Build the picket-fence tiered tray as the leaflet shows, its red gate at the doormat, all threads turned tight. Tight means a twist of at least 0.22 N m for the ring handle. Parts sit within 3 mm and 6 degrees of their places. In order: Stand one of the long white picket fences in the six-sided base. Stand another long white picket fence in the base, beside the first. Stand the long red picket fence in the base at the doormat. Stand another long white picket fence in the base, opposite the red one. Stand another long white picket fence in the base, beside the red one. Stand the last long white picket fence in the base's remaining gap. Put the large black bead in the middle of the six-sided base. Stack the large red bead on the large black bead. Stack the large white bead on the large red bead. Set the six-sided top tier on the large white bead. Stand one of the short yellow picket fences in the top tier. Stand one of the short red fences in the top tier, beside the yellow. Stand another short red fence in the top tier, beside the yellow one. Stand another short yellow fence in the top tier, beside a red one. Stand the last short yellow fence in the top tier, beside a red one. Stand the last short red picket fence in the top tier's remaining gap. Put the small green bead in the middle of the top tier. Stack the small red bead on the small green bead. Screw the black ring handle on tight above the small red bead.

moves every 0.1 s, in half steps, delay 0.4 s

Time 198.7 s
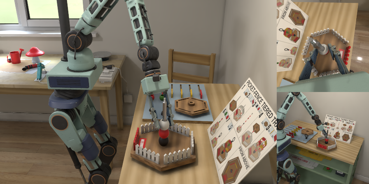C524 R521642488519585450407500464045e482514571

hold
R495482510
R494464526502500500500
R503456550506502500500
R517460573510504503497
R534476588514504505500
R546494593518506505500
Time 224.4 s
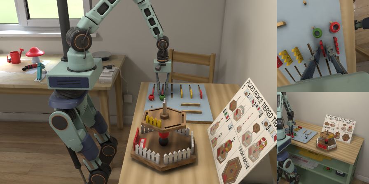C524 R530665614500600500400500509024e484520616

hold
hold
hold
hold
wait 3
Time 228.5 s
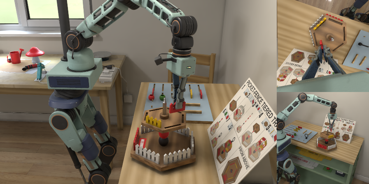C524 R532617478495600498457500590006e490530554

R500512500
hold
R500502500
hold
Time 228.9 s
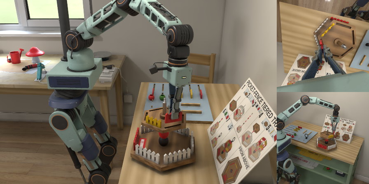C524 R528623470495600498463500593006e490535548

hold
hold
hold
R498502500500500502500
R496504500502502504500
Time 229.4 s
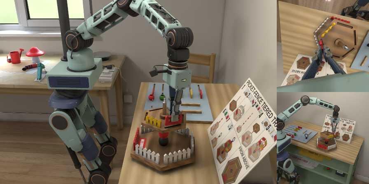C524 R528625470495600497463501593006e491535548

R496506500
R498506498
R500506500
R500508500
R502508502
R504504502
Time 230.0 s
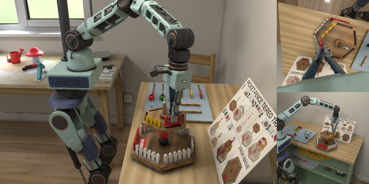C524 R527625470493600498464499593006e491537547

R504504500502500498500
R500506500502500494500
R498510498503498492500
R498508500503498492500
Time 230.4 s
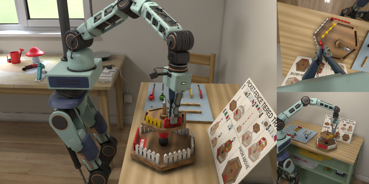C524 R527627470493600498464499593006e491537547

R498506500502498496518
hold
R500500500500500500500
R500500500
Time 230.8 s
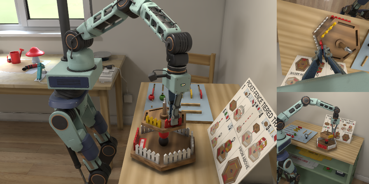C524 R528628470497600500463499593006e491537546

hold
hold
hold
hold
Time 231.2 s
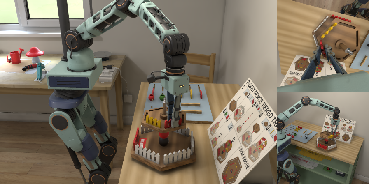C524 R527629470499600501462499593019e490536545

hold
hold
hold
R500480500
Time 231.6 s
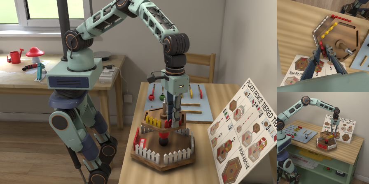C524 R527629470499600500462499593024e490536546

R502458502
R509434517500496500500
R520426535500492500500
R532450562500488500500
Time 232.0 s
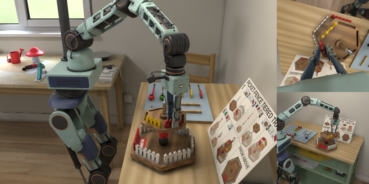C524 R527629470499600500462499593024e490536546

R545480585500484500500
R548506595502480500500
R544518595502480500500
R536526598500480500500
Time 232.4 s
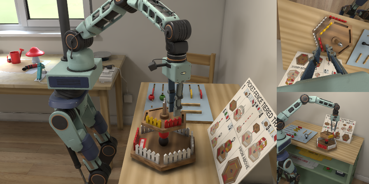C524 R529619472499600500461499592024e488531549

R526524600500480500500e504478564
R514526601500478500500
R506528601500478500500
R495526602502478500500
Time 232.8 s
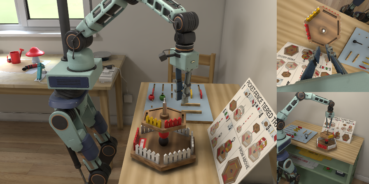C524 R538616490499600501449499586024e489525561

R487526603502478500500
R480526601500478500500
R474528601500478500500
R470526600500478500500
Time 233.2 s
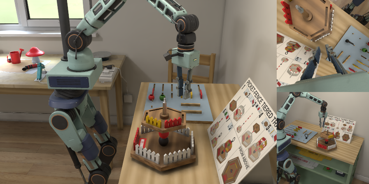C524 R543622515499600500435500576024e488519575

R470526598502478502500
R472526598502478502500
R472526598500480500500
R470528600500480500500
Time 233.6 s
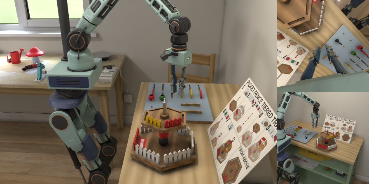C524 R539628537500600500423500564024e482512586

R470526598502478500500
R472526596502478500500
R472528600500478502500
R471528602500478502500
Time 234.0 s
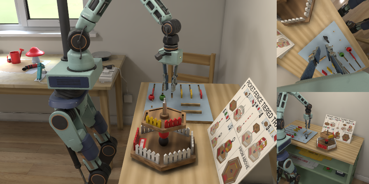C524 R533634559500600500413500550024e475507594

R472526598502478500500
R470526596502478500500
R470528594502480500500
R474532587500482500500
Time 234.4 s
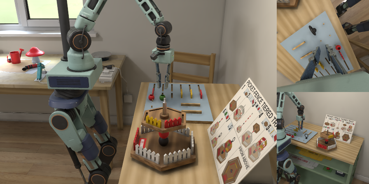C524 R526640580500600500406500535024e471505601

R479528571500484500500
R485526553502488500500
R490524537502492500500
R495520520
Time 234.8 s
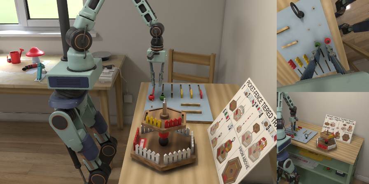C524 R520646602500600500402500519024e468505609

R497516508
R500510502
R500506500
hold
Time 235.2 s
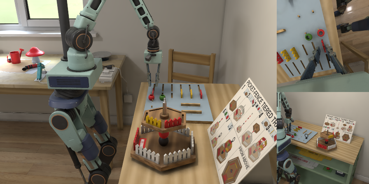C524 R517652614500600500400500510024e469508615

hold
hold
R502514500
R502528502
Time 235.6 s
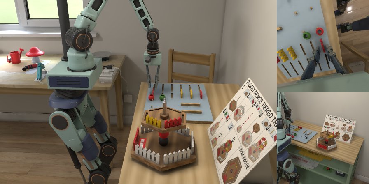C524 R516654615500600500400500509024e471509616

R502538502
R502540502500500498500
R500534502
R500520500
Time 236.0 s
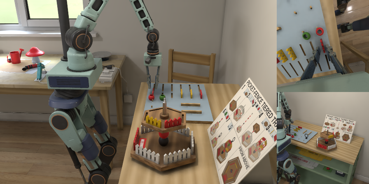C524 R516657615500600500400500509024e472510616

R500510500
hold
hold
R500500500500500500476
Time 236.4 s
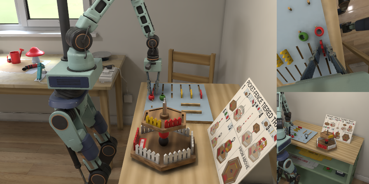C524 R517664616500600500400500509024e478515617

hold
hold
hold
hold
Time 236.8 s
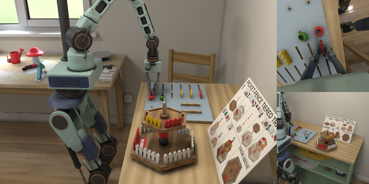C524 R517665616500600500400500509024e479515617

hold
hold
hold
R500480500
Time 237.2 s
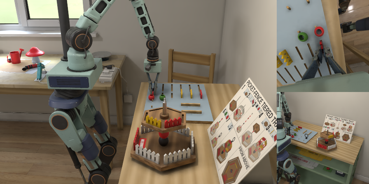C524 R517665616500600500400500509006e479515617

R500456498
R497430486
R496416468
R494418443
R493432425498502502500
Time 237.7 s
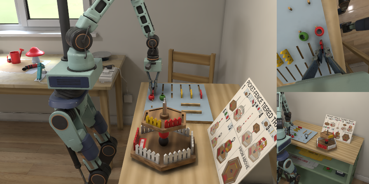C524 R517664616500600500400500509006e478514617

R492450411
R492460401
R491472397
R489478395496500500500
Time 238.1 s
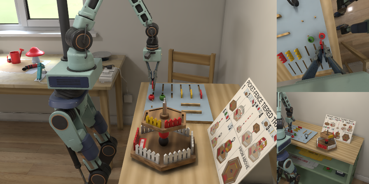C524 R516645607501600500400501510006e466504611

R491480395496502500500
R491480395
R491480395
R491480397496500502500
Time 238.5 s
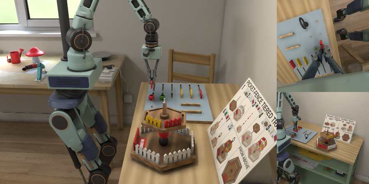C524 R514637585500600500401500510006e459499600

R491480397
R491480395496502500500
R489482395
R489480395
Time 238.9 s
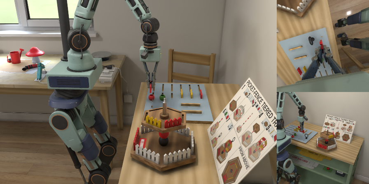C524 R511633563500600499401500511006e458498592

R491480395496502500500
R491480395
R491480395
R491480395
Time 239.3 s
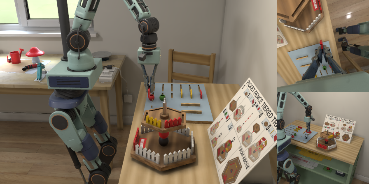C524 R509629543500600498401500512006e460499586

R491482397496500500500
R491484397
R490490409
R491496423498502500500
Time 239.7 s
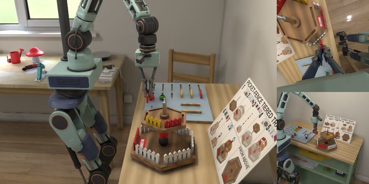C524 R507624520500600496401500513006e464501578

R494502439
R497510458
R499516480
R500514494
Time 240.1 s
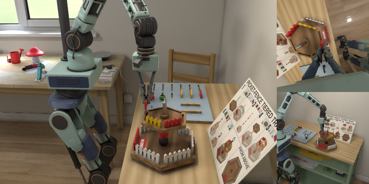C524 R504621496500600495401500513006e469506568

R500510500498500500500
hold
R500502500
hold
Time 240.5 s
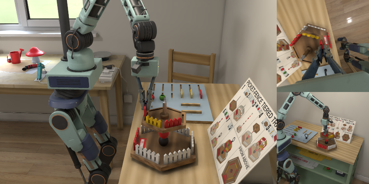C524 R503623489500600495401500513006e472509562

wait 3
R500502500
R500508502
R502512502500502502500
R502510502
R500510502
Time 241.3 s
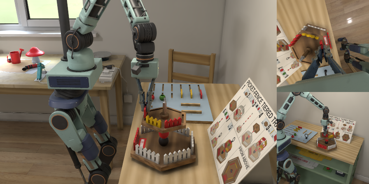C524 R503624489500600494401500513006e472510562

R498508502
R500506504
R500504502504500500500
R500506500508498499500
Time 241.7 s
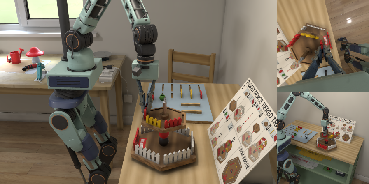C524 R504626489499600494401500514006e473510562

R500510496510498499500
R500510496508500499518
R500506498
hold
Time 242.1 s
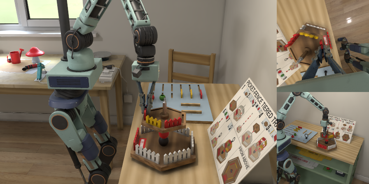C524 R504627490499600495401500514006e474511561

hold
hold
hold
R500480500
